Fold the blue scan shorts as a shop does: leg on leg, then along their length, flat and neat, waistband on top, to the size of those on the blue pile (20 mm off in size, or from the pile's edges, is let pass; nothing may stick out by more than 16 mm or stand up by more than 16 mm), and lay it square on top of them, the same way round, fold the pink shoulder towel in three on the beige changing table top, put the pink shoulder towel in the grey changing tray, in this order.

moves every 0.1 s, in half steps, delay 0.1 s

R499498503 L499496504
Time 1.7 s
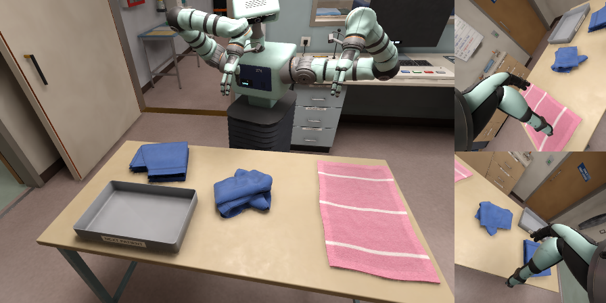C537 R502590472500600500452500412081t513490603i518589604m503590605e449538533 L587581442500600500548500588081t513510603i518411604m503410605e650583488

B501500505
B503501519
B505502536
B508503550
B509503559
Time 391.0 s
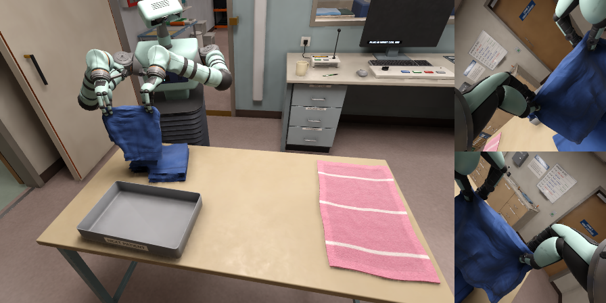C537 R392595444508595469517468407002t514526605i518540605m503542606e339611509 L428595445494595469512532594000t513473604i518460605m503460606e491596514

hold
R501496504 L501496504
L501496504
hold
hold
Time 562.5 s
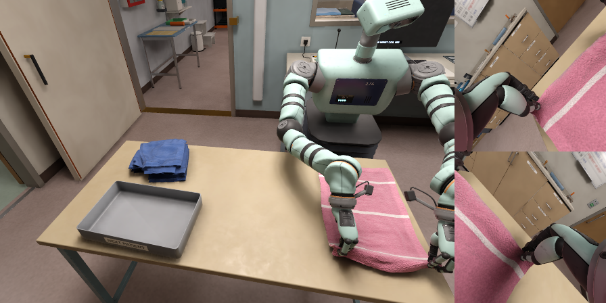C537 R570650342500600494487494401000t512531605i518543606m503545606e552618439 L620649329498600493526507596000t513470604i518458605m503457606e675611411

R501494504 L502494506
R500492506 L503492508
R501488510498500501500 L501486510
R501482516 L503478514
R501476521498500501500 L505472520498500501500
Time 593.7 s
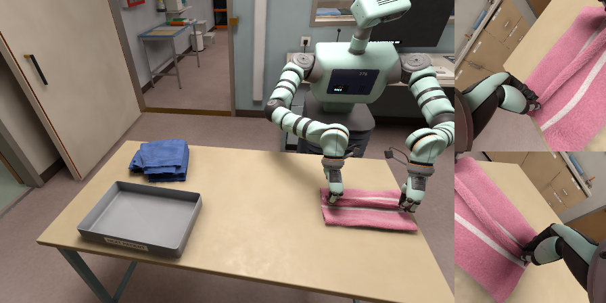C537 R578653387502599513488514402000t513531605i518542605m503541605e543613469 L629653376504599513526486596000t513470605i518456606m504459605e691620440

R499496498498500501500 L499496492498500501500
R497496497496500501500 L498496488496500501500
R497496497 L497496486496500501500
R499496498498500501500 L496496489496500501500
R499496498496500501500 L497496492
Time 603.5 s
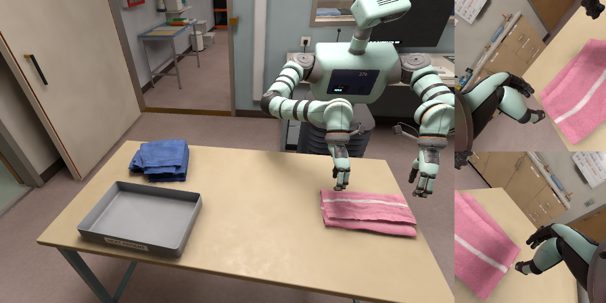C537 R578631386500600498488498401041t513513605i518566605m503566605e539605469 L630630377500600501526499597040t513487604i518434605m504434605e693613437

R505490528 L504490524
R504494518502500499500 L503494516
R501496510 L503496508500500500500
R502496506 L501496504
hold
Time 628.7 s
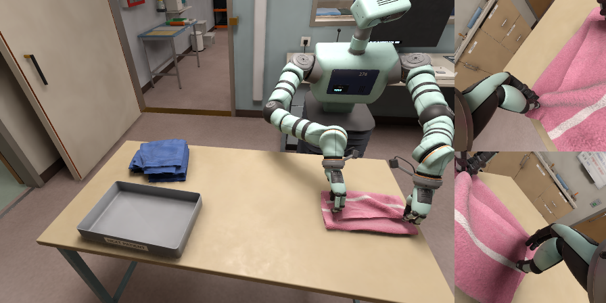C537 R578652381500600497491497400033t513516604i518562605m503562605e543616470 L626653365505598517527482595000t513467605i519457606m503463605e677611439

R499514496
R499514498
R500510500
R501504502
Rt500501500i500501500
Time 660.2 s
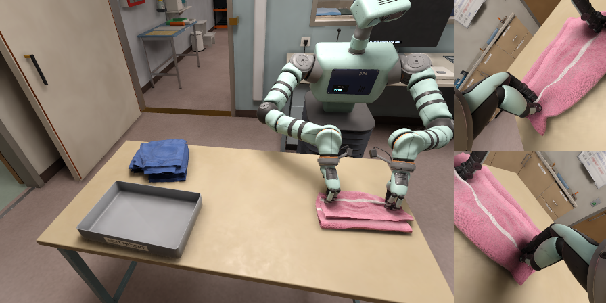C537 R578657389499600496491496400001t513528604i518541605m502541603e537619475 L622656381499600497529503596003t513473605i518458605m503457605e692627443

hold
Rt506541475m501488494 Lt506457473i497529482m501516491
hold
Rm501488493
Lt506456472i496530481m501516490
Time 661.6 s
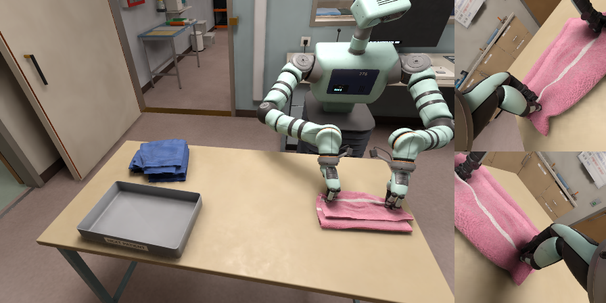C537 R578656389499600496491496400000t514528604i518541605m503540604e537619475 L622655381499600497529503596002t514473605i518458605m504458606e692627443

R498484501t505541475 L502484499
R500482500 L500482500
R500480500499500498500 L500480500
R500482500t506541474 L500482500
R500484500m502488492 L501486502
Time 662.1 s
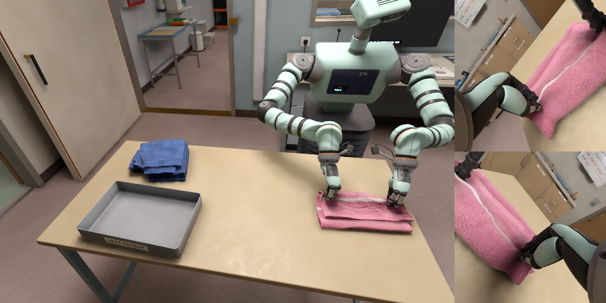C537 R578652389500600496491496400000t513529604i519541605m503539604e536617475 L622651380499600497529503596002t514473605i518458605m504459606e692625442

R501486502 L501488502
R501490502 L502490499
L503492501
R501496502
L501496502
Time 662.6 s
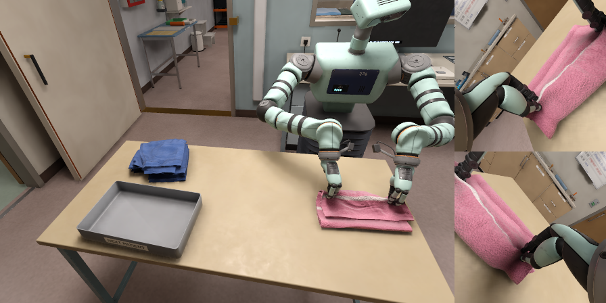C537 R577650388500600496491496400000t513529604i519541605m503539604e536616474 L622649380499600497529503596002t514473605i518458605m504459606e691624441

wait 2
L501498504
R501498504 L501500504500502500500
R501502504 L501504504
R501506504 L501506504
R502508506501498502500 L502508506
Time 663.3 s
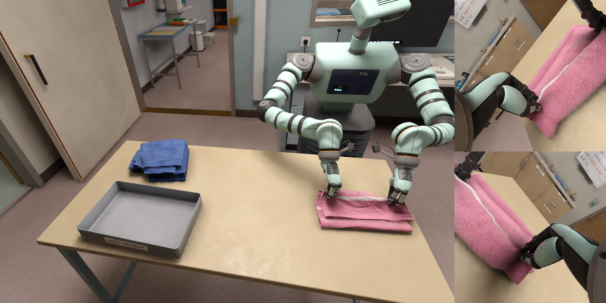C537 R578650389500600496491496400000t513529604i519541605m503539604e536616474 L622650380499600497530503595002t514473605i518458605m504459606e691624442

R502508506 L502512506
R504510505 L502512506499500503500
R504510505 L502512506
R501508504 L502510506
R501506504 L501508504
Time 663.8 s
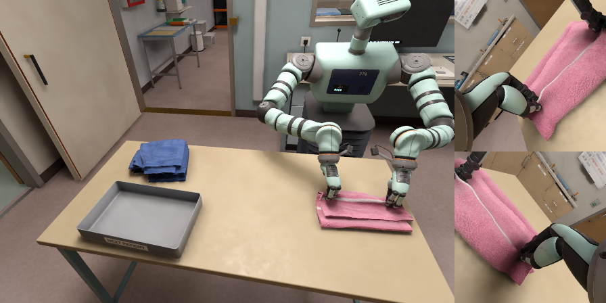C537 R578654389499600496492496400000t513529604i519541605m503539604e536618475 L622654381498600496530504595002t514473605i518458605m504459606e693627443

R501504504 L501504504
R501504504 L501502504i495530480
hold
hold
hold
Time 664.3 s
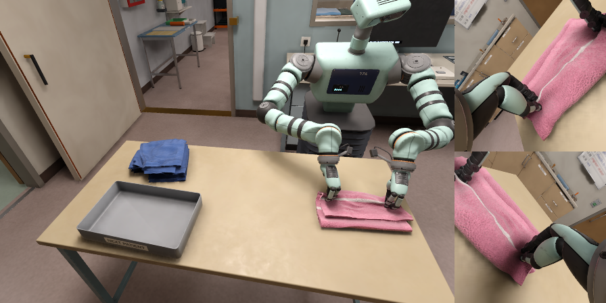C537 R578655390500600496492496400000t513529604i519541605m503539604e537619475 L622656381498600496530504595002t514473605i518458605m504459606e693627443

R501498502
hold
R501498502
hold
Rt505539476i495473482m501490493 Lt505456474i496528483m501515491
Rt503524489i498488493m501501498 Lt502472487i498512493m500503496
Rt500499499i500512501m500517501 Lt500498498i500489501m500487499
Rt500486501i500521501m500521501 Lt499512500i499483500m500481500
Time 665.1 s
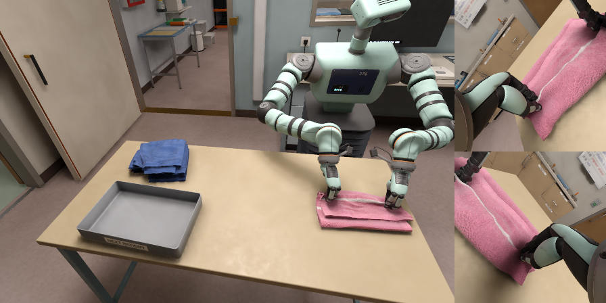C537 R578655390500600496492496400000t513530604i517543605m504542604e537619475 L622656381498600496530504595003t514472605i519457606m503457605e693627443

Rt500482501i501523499m500519501 Lt499515500i499478499m500482500
Rt500481501i500516499m500513501 Lt499517500i498480498m500483500
Rt500492500i500506499m500506500 Lt499513499i499484498m500487500
Rt500499500 Lt499509499i499490498m500491500
Li500501501m500496500
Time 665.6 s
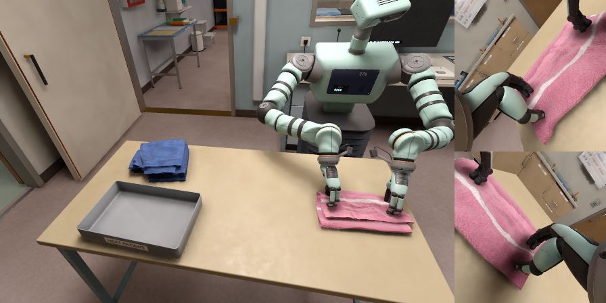C537 R578655390500600497492497400040t513512604i518565605m504564605e537619475 L622656381498600496530504595044t513488604i517430604m503433605e693628443

Lt500493500m501500500
Lt502476496i500514500m500507499
Lt504461489i500523496m500513498
Lt505460483i500526493m500515497
Lt503475489i500518494m500512497
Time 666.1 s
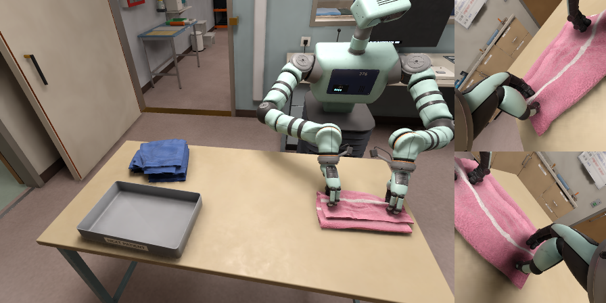C537 R578655390499600497492497400038t513514604i518565605m504564605e537619475 L622656381498600496530504595010t514465599i517445603m504439604e693628443

Lt501488496i500512497m500507499
Lt500494499i500508499m500504500
Lt499501502i500504500m500502501
Lt498503502i500503500
Lt498503502
Lt498503502i501501500
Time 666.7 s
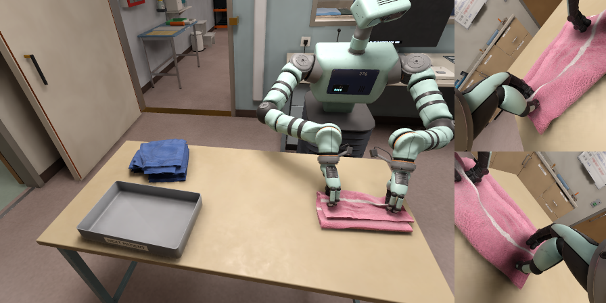C537 R578655390499600497492497400038t513514604i518565605m504564605e537619475 L622656381498600496530504595009t515466602i517445605m503443605e693628443

Lt499503501
Li500499500m500501500
hold
Lt499501500
hold
Lt499502500
Li500499500
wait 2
R501498502t500497500i500503500m500503500 Lt499501501m500499500
R499500503 L500496500t499507502i500495501m500495501
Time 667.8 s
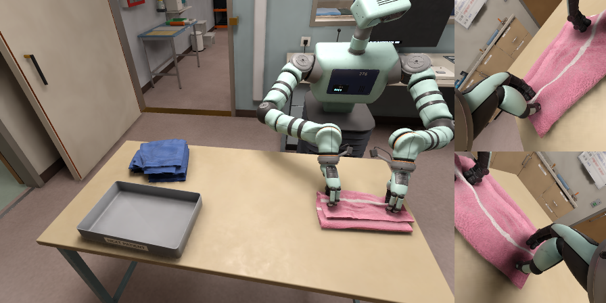C537 R578655390499600497492497400038t513514604i518565605m504564605e537619475 L622656381498600496530504595015t513472603i517444605m503444605e693628443

R499500503 Lt499514502i500490501m500490501
L500496500t500517500i500489500m500489500
R500498500 Lt500515499m500490500
L500496500t500511499m500493500
R501498502500502500500 L500496500501500497500t500504499
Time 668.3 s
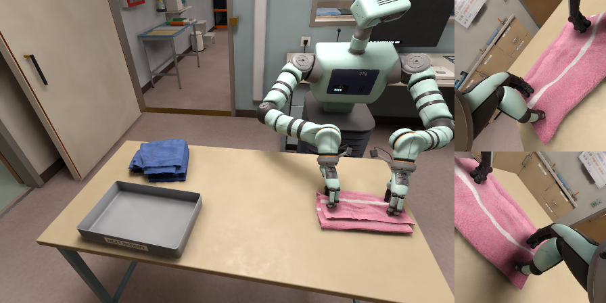C537 R578656389499600497492497400043t513511604i518567605m504567605e536619475 L622656381498600496530504595044t513489605i517433605m503432605e692627443

Lt501500500m500497499
L500494500t500499500
R500496500
Lt500499500m500501500
Lm500502500
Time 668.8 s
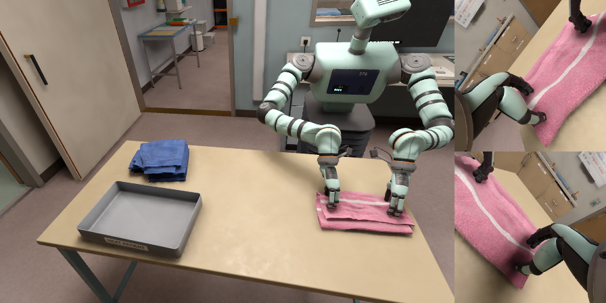C537 R578656389500600497491497400043t513511604i518567605m504567605e537619475 L622655380500600497530503595048t513491604i517432605m503429604e691626443

Lm500502500
Lm500502500
Rt500497500i500502500m500503500 L503496501t500502500i500498500m500499500
R501490502i500503500 L503490501
R500482500 L502482499
R499476498 L502478499
R500478500 L503480501499500503500
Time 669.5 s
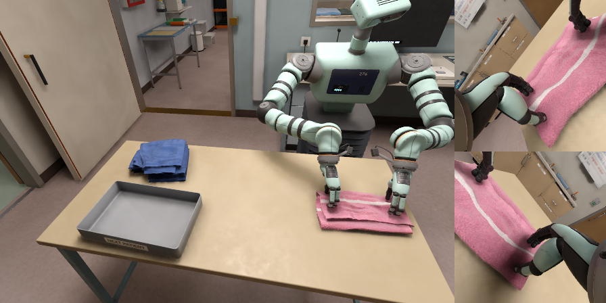C537 R577654389499600497491497400048t513509604i518570605m504570605e537618475 L622653380500600497530503595049t513492604i517430605m503430604e691626442

R501486502 L503486501
R501492502
hold
hold
Rt500498500i500502500m500502500 Lt500502500i500497500m500498500
R500498500499500498500t500493500i500507500m500507500 L500498500t500507500i500492500m500493500
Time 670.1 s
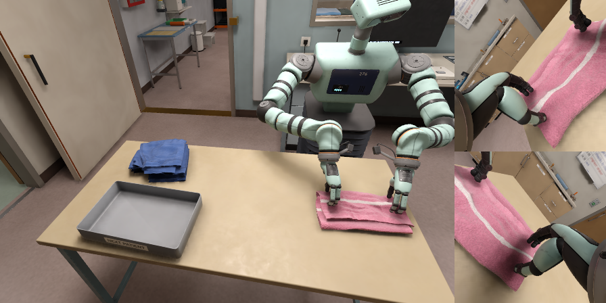C537 R577651389499600497491497400049t513509604i518570605m504570605e537617474 L622651379498600497530504595049t513492604i517430605m503430604e692625442

R499498496t500493500 L501498497m500493500
R498498494 L501498497m500495500
R498496494 L501498497499498498500
R498498494 L501498496
R499500496 L501500497
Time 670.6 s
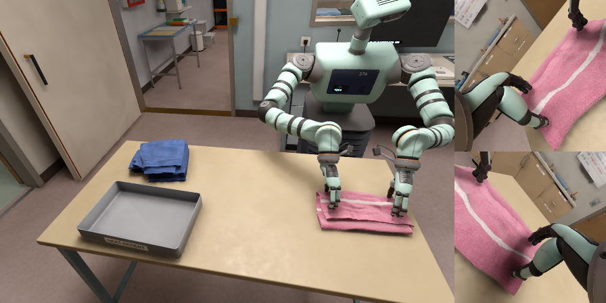C537 R577652387500600497491497400062t513502604i518577605m504577605e537617474 L622652378499600496529504596063t512498604i517423605m503423605e691625442

R500502500 L501504502
R501506502 L501506504
R501508504 L501508502
R501510504 L501510502
R501510502 L503510503
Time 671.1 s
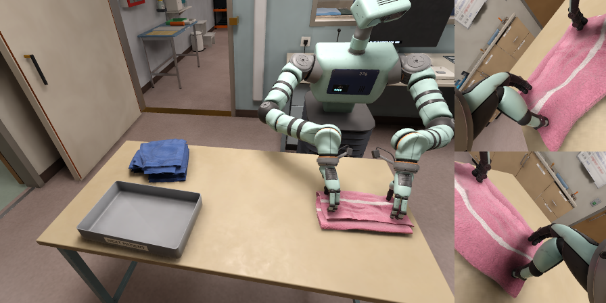C537 R576654386500600496491496400063t513502604i518577605m504577605e538618474 L622654378499600496529504596063t512498604i517423605m503423605e691625442

R501508502 L503508503
R501506502 L501506502
R501504502 L501504502
R501502502 L501502502m500500501
R501502502m500501500
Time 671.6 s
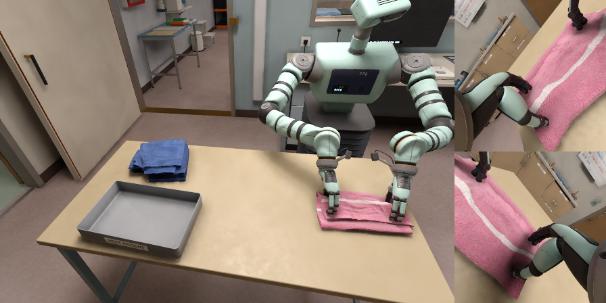C537 R576656386500600496491496400063t513502604i518577605m504577605e538619474 L622657378499600496529504596063t512498604i517422605m503422604e691626443

Rm500501501 Li500500501
Ri499500501
hold
Rt500499500 Lt501501501
R501502502m499501500 L501502502i501500500
R501504502 L501502502502500499500
R501506502 L501502502t501499500i500499500m500501500
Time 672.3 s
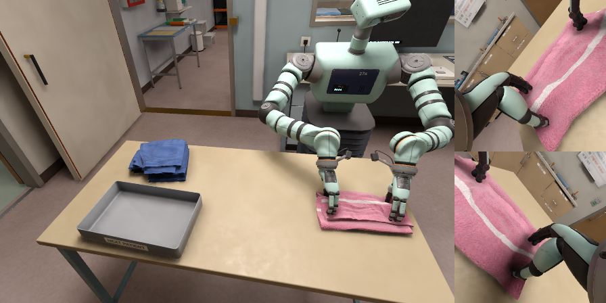C537 R576657386500600496491496400063t513502604i517577606m503577605e538619474 L622657378499600496529504596063t513499605i518423606m503423605e691626443

Rt500499500m500501500 L501504502t501490500i500504500m500504500
Ri500501499 Lt501480499i500511500m500507499
Ri501501499 Lt501473497i500517500m500510499
Lt501481497i500513499m500509499
Lt500490498i500511499m500510500
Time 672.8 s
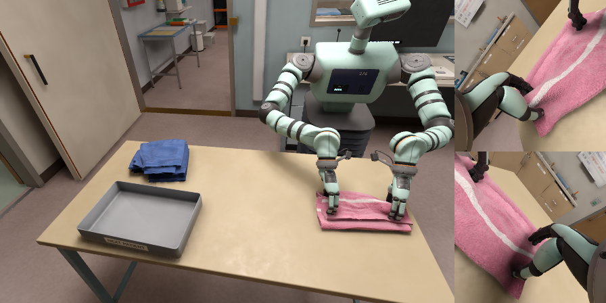C537 R576657386500600496491496400063t513502604i518578605m503577605e538619474 L622657378499600497529503596035t513479604i518432606m503430604e690626443

Lt500498499i500508498m500509500
Lt499502500i500505499
Rt500498500 Lt499502501
Ri500499500 Lt499503501i500501500m500503500
Rt500500501i500497500 Lt499503501
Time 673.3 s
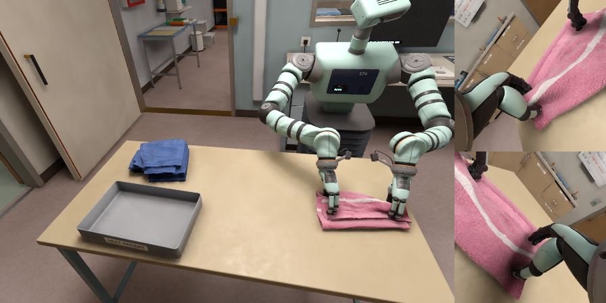C537 R576657386500600496491496400063t513501604i518578605m503577605e538619474 L622657378499600496529504596027t513478604i518438605m503438605e690626443

Rt500505500i500493500m500495500 Lt500490498i500508499m500507500
R501506502t500504500 L503504501t502475490i499518495m500512497
Ri500493500m500495500 Lt505462480i499527490m500517495
Rt500504500i500493500m500495500 Lt504467481i499524490m501516494
Rt500505500m500495500 L503504501i500522491
R499506503i500494500m500495500 Lt504470482m501513495
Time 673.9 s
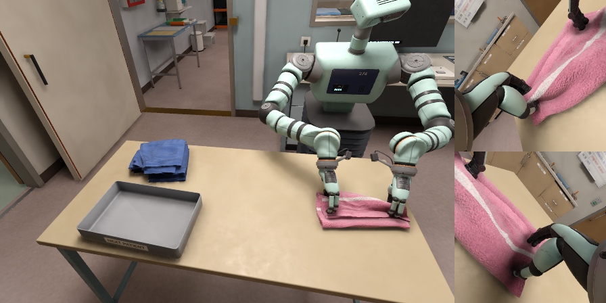C537 R577657386500600496491496400055t512504604i518570605m503572605e538619474 L622657378499600496529504596008t515468601i519448603m504446604e690626443

Rt500505500i500495500m500495500 Lt503469481i497522490m500514495
Rt500505500i500495500m500495500 L503506501t504468481i498523490m500515495
Rt500506500i500495500 L503506501t504468480i498524489
Rm500496500 L501504502t504467480m499516494
Rt500506500i499495500m500496500 Lt504466479i497525488
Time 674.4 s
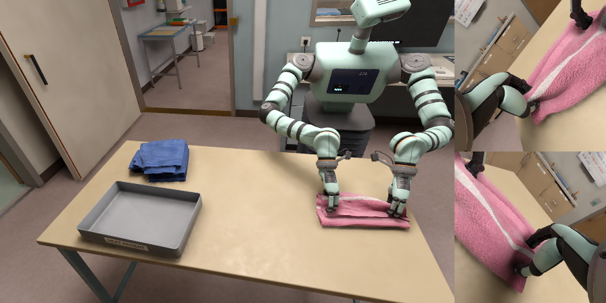C537 R576657386500600496491496400045t512508604i518565605m504566605e538620474 L622657378499600496529504596008t515468602i519448604m505447605e690626443

R501506502t500506500m500496500 Lt504466479m500516493
Ri500496500m500496500 Li498526487m502516493
Rt500505500i500496500m500496500 Lt505465478
Rt500505500i500496500m500496501
Rt500505500i500496500m500496501 L503504501m499516493
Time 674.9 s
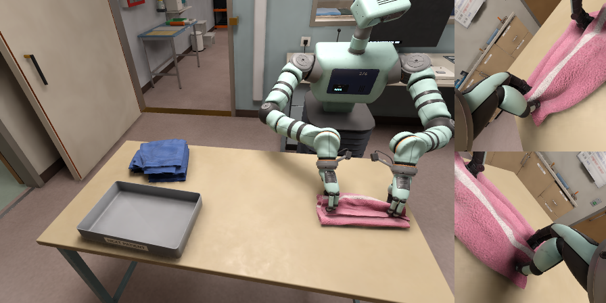C537 R577657386500600496491496400037t512512604i518561605m504562605e538620474 L622657378499600496529504596007t515468602i519449605m506448605e690626443

Rt500505500i500495500m500496500
Rt500505500i500495500m500495500
Rt500505500i500495500m500495500 Lt503464477
Rt501506500i500494500m500495500
Ri500494500m500495500
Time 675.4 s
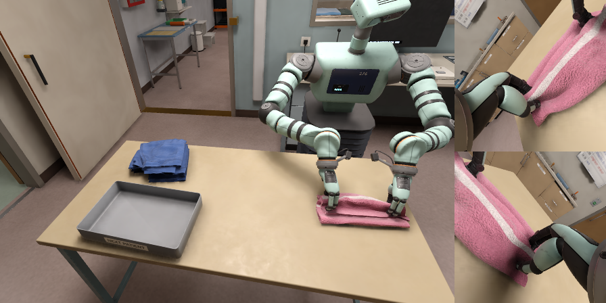C537 R577657386500600496491496401031t512514605i518557606m504558605e538620474 L622657378499600496529504596007t516468603i519449605m507449605e690626443

Rt500506500i500493500m500495500
Rt500501500i500492499m500494500 Li497526486m497516492
Ri499491499m500494500
Rt501512498i499490497m500496498
R499506504t502530491i498481492m500491496 Li498527486
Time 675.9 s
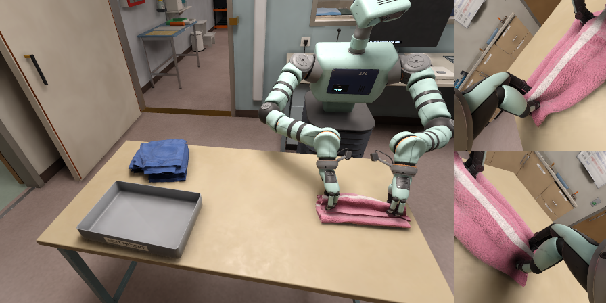C537 R577657386500600496491496401025t513515605i518551606m504553606e538619474 L622657378499600496529504596007t514468603i518449605m501449605e690626443

Rt505544480i498473485m500487493
R499506503t505542478i499473484m500486494
Ri500473484
Rt505538479i499472484m501486494 Lm504516493
R501508502i498471484
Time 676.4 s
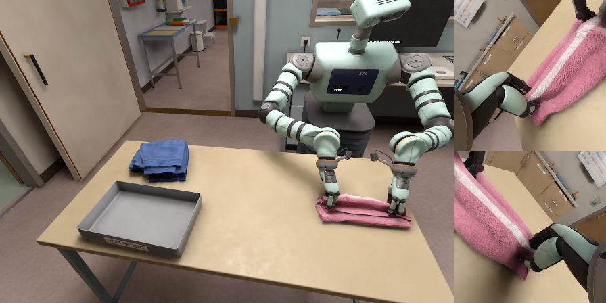C537 R576657386501600496491496401010t513526603i517547605m503550604e538620474 L622657378499600497529504596007t514468603i517449605m500449605e690626443

Rt505539478m500485493
Rt505540477i498470483m499485493 Lm501516492
Rm500484493
Rt506541476i497469482 Lt505463476m502516492
Rt506542476i497469482m502485493
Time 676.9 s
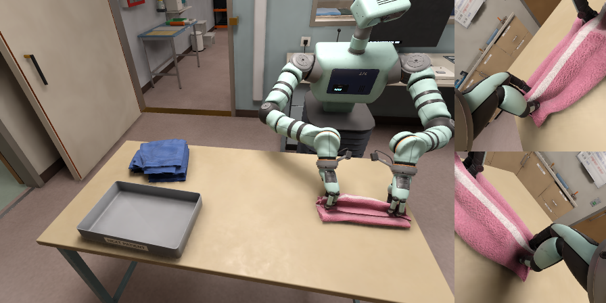C537 R577657386501600496491496401009t513525604i517546606m502547604e538619474 L622657378499600496529504596006t514469603i517449605m499450605e690626443

Rt506543475i497468481m502485492
Rm502484492
hold
Rt506544474
Ri496469480m501485492
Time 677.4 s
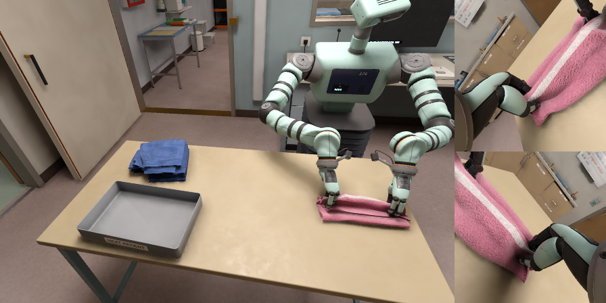C537 R577657386501600496491496401008t513524604i518544606m503545605e538619474 L622657378499600496529504596007t515468603i518449605m503450605e690626443

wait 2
R499508503i496468480m501485492
R499506503 L503502501
R499502503t506545474 L503498501
R499498503t506546473m500484491 L502494499
R499494503 L502490499
R499488504501498502500m500484491 L503484501
R499482504 L503480501
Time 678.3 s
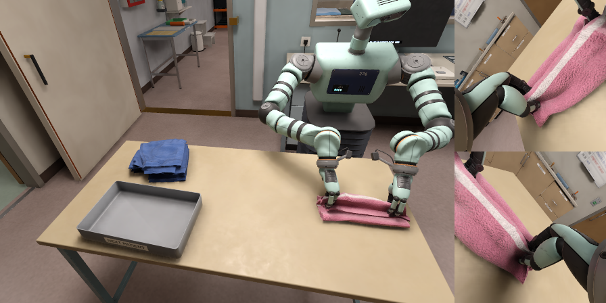C537 R577656386501600496491496400007t513524605i518543606m504545605e538619474 L622656378499600497529503596007t515468603i518449605m503450605e690626442

R499480503 L503480501
R499480503i495468479 L503480501
R499480503 L503480501
R499480503 L503480501
R498480501503500501500 L503480501
